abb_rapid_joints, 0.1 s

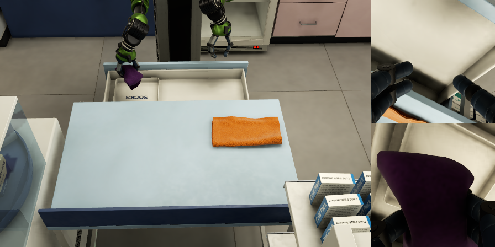R joints 10 -23 121 -35 -79 -117, 334 -329 156, 1 0 -100, -30 95 0, 10, tips 0 -13 146, 12 14 147, -12 15 147. L joints -41 -22 127 -35 -112 -41, 340 102 202, 42 -15 -89, -14 96 -23, 45, tips 0 32 146, 12 -31 147, -12 -31 147. Torso joints 658. Base. Camera 1758 -389 1433, -64 15 -76, 22 97 0
T_ROB_R: MoveAbsJ [9.9,-22.7,121.1,-35.4,-79.2,-116.7], vmax, fine, tool0;
T_ROB_R: g_MoveTo 10.2;
T_ROB_R: Set_thumb [0.0,-13.2,145.9];
T_ROB_R: Set_index [11.5,13.6,146.6];
T_ROB_R: Set_middle [-11.5,14.6,146.7];
T_ROB_L: MoveAbsJ [-41.0,-22.3,127.4,-34.7,-111.6,-40.9], vmax, fine, tool0;
T_ROB_L: g_MoveTo 45.5;
T_ROB_L: Set_thumb [0.0,31.7,145.6];
T_ROB_L: Set_index [11.5,-30.9,146.7];
T_ROB_L: Set_middle [-11.5,-30.9,146.9];
Set_torso [657.6];
Set_base [0.0,0.0,0.0];

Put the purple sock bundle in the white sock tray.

T_ROB_R: MoveAbsJ [9.8,-23.3,111.6,-37.1,-71.1,-110.3], vmax, fine, tool0;
T_ROB_R: g_MoveTo 7.5;
T_ROB_R: Set_thumb [0.0,-11.8,145.3];
T_ROB_R: Set_index [11.5,12.0,145.9];
T_ROB_R: Set_middle [-11.5,13.1,146.1];
T_ROB_L: g_MoveTo 45.6;
T_ROB_L: Set_thumb [0.0,32.2,145.9];
T_ROB_L: Set_index [11.5,-30.7,146.7];
T_ROB_L: Set_middle [-11.5,-30.6,146.9];
Set_base [-0.1,0.0,0.0];
